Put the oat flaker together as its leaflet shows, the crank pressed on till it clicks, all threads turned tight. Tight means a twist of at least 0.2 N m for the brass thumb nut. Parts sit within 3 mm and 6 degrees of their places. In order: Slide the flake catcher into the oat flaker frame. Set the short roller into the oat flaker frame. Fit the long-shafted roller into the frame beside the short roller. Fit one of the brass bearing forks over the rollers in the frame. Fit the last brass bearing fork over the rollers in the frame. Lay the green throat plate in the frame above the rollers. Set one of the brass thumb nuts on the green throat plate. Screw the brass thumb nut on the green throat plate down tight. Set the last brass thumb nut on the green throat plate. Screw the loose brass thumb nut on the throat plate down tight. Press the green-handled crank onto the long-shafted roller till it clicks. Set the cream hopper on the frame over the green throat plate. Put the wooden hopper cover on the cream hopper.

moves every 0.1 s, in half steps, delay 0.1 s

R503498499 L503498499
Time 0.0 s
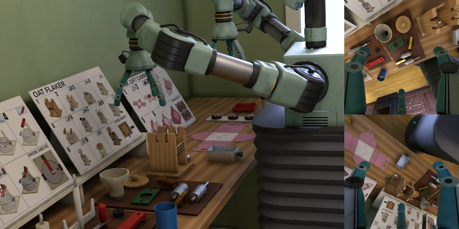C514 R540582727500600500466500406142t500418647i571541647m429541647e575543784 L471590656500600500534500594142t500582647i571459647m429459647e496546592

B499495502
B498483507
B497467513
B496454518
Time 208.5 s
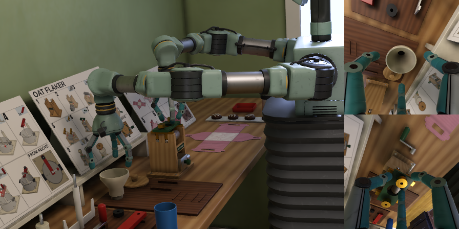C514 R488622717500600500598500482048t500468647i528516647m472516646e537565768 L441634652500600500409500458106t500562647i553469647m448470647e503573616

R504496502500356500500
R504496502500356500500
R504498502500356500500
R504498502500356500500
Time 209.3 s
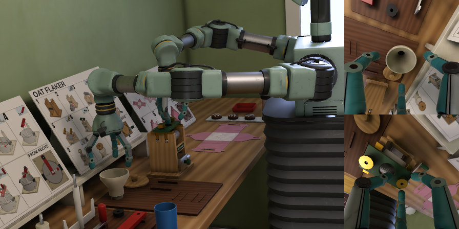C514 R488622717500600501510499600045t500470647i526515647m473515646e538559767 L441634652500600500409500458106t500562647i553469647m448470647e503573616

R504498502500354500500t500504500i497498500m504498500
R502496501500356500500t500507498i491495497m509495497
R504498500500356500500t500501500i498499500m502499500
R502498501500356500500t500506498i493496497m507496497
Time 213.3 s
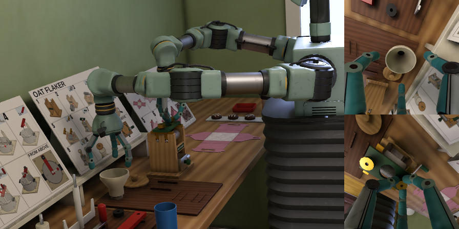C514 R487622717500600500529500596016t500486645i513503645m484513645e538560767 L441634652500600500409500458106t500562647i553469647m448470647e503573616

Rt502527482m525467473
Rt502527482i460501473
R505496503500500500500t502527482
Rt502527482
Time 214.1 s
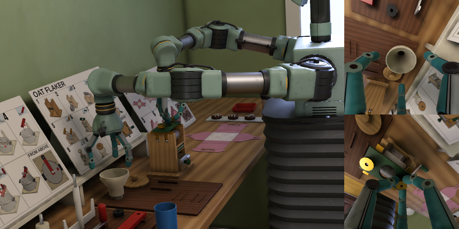C514 R487622717500600500528500596016t500486645i513504645m483512645e538560767 L441634652500600500409500458106t500562647i553469647m448470647e503573616

Rt502527482m526466472
Rt502527482i461502474
R504498502500500500500t502527482
Rt502527482
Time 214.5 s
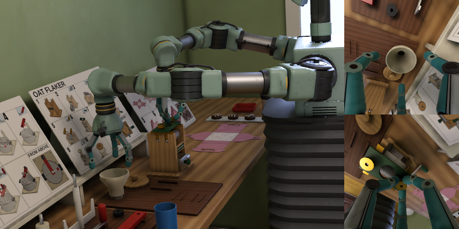C514 R487622717500600500527500596016t500486645i512505645m482512645e538560767 L441634652500600500409500458106t500562647i553469647m448470647e503573616

Rt502527482m527465471
Rt502527483i462501475
Rt502527483
R506498501500504500500t501516491i477498487m521480485
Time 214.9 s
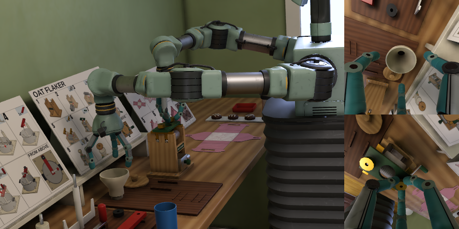C514 R487622717500600500526500597016t500486645i511507645m480511645e538560767 L441634652500600500409500458106t500562647i553469647m448470647e503573616

R512498499500508500500t500501499i498499499m503499499
R516496499t500498500i502499500m501502500
R513498500498508499500t500497500i502501500m499502500
R512498499t500497500i501502500m497502500
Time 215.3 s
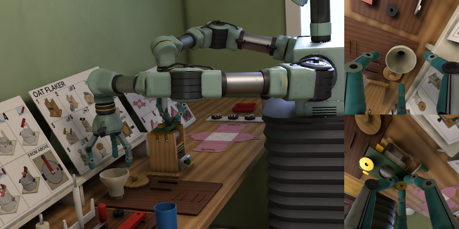C514 R487622717500600500529500596022t500483645i516506646m480512645e538560767 L441634652500600500409500458106t500562647i553469647m448470647e503573616

Rt500492500i506506500m493504500
Rt500489501i509509500m494503501
Ri509510500m497501501
R504498502i506505501m500499501
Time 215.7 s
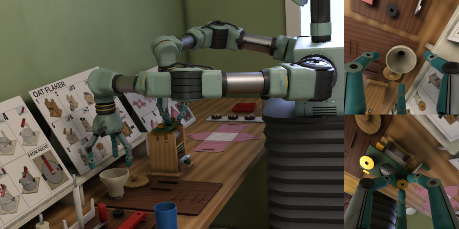C514 R488622717500600500530500595038t500474646i522512646m475515646e538560767 L441634652500600500409500458106t500562647i553469647m448470647e503573616

Ri502501501
R504496502
R504490502i499499500
R504478502500502500500
R506462505497510501500
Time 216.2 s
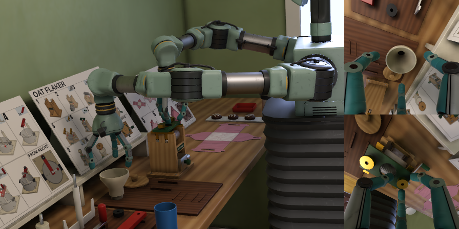C514 R488622717500600500530500595042t500471646i526515647m475514647e539559767 L441634652500600500409500458106t500562647i553469647m448470647e503573616

R510452512495524502500t500498500i501501500m498501500
R516450521489544504500
R524462534485562504500t500498500
R531478546481574502500i501500500
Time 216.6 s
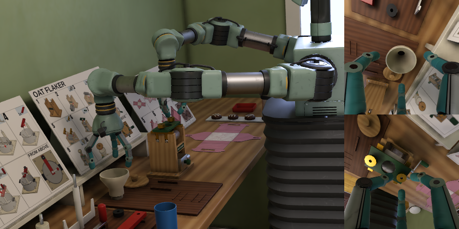C514 R489616718499600497540503591044t500470646i526515647m474515647e540557770 L441634652500600500409500458106t500562647i553469647m448470647e503573616

R536502553479580501500
R539528557479580498500
R540554555478576496500
R535578551478572494500
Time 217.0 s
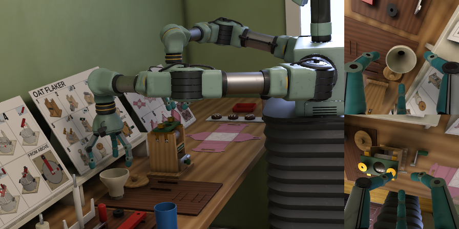C514 R495616727494599486579513560046t500469646i527516647m473515647e548564788 L441634652500600500409500458106t500562647i553469647m448470647e503573616

R530598544478566494500
R525612535481558493500
R521616526485546495500
R516616517489532495500
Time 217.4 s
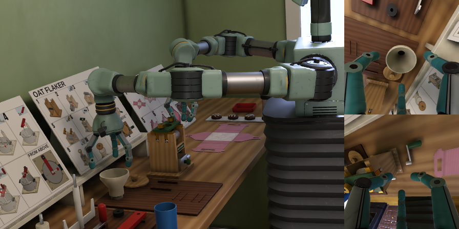C514 R499630733491597478594515529046t500469646i527516647m473515647e553575797 L441634652500600500409500458106t500562647i553469647m448470647e503573616

R511604510493520496500
R506582505
R504552502
R504526502
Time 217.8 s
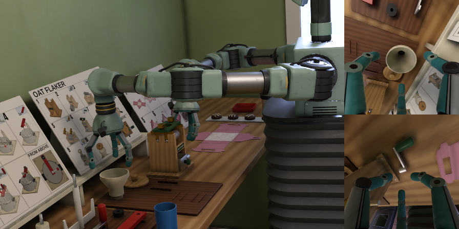C514 R500649735490596474598514514046t500469646i527516647m473515647e556590801 L441634652500600500409500458106t500562647i553469647m448470647e503573616

hold
hold
hold
hold
hold
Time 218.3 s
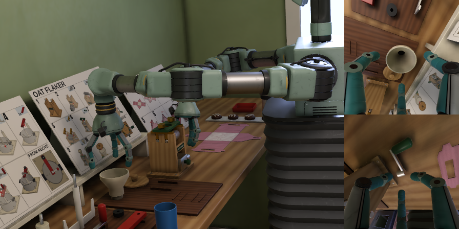C514 R500651736490596474598514514046t500469646i527516647m473515647e556591801 L441634652500600500409500458106t500562647i553469647m448470647e503573616

R501496498
hold
R502496496
hold
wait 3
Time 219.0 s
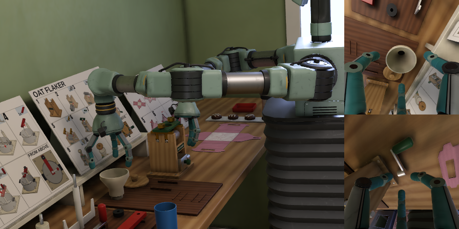C514 R500651735490596474598514514046t500469646i527516647m473515647e556591800 L441634652500600500409500458106t500562647i553469647m448470647e503573616

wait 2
R503504499
R503514499500502500500
R501530498
R500542496i499499500m501499500
R500546496t500504499i495497498m505497498
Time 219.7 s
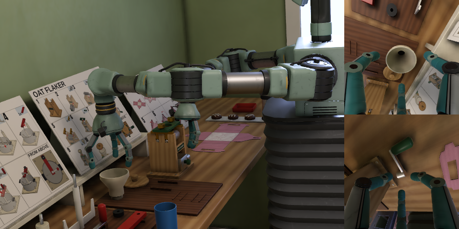C514 R500654735490596474598514513046t500469646i527515647m473515647e556592800 L442634652500600500409500458106t500562647i553469647m448470647e503573616

R500544496t500499500i499500500m501500500
R502532496t500500501
R504522497t500503501i498499501m502499501
R503508499i497498500m503498500
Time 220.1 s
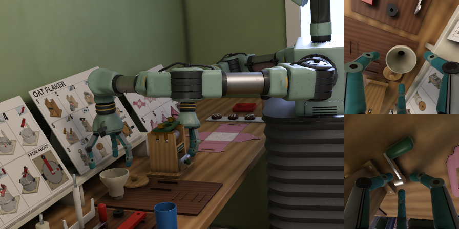C514 R500661734490596474598514513043t500470647i525515646m475515646e556597799 L441634652500600500409500458106t500562647i553469647m448470647e503573616

R502502501500502500500t500506500i496497500m504497500
Rt500506500i496497500m504497500
Rt500506500i496498500m504498500
Rt500506500i496498500m504498500
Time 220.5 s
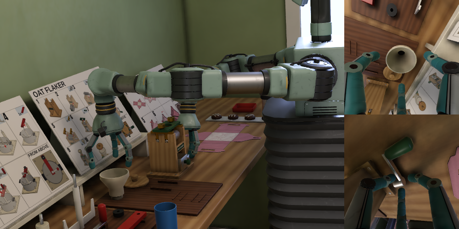C514 R500662734490596475598514512029t500478647i520511647m480511647e556598799 L441634652500600500409500458106t500562647i553469647m448470647e503573616

Rt500506500i496498500m504498500
Rt500506500i496498500m504498500
Rt500506500i496497500m504498500
Rt500506500i496497500m500499500
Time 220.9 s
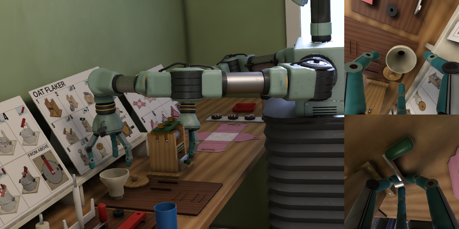C514 R500662734490596475598514512021t500484647i516510647m483510647e556598799 L441634652500600500409500458106t500562647i553469647m448470647e503573616

Rt500501499i496497500
Ri495498500
Ri495498500
Rt500502499i499500499m501499499
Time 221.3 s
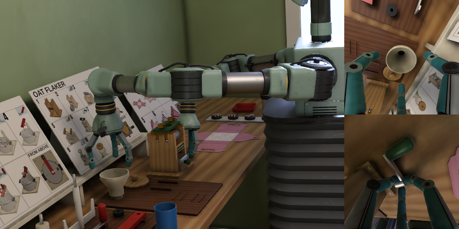C514 R500662734490596475598514512017t500484647i512506647m483510647e556598799 L441634652500600500409500458106t500562647i553469647m448470647e503573616

Rt500512495i488493493m513492493
R503498499t500521489i478487484m524486485
Rt500524486i474485479m528484481
Rt500518490i479487485m523486486
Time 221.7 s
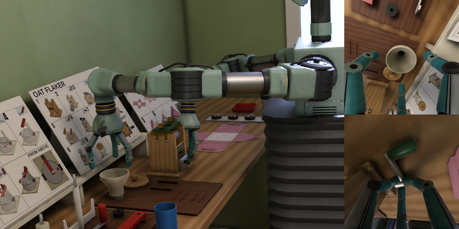C514 R500662734490596475598514512013t500487646i509506646m484509646e556598799 L441634652500600500409500458106t500562647i553469647m448470647e503573616

Ri481487485m524487485
Ri481486486
hold
hold
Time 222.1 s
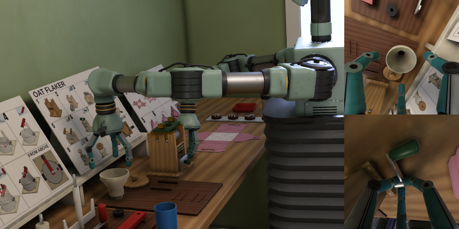C514 R500662734490596474598514512012t500487646i509506646m484509646e556598799 L441634652500600500409500458106t500562647i553469647m448470647e503573616

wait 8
R504492502
R505484504i482485486m525488485
R508470515
R512460530
R518462558
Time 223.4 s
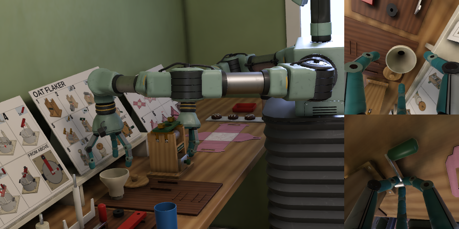C514 R500660736490596474598513512012t500487646i510506646m486510646e557596801 L441634652500600500409500458106t500562647i553469647m448470647e503573616

R523472580t499519490i479485484m524486484
R525496590t499521488i477483481m526484481
R522514582t499523486i474482478m529482478
R516526559t499525484i473482476m530482476
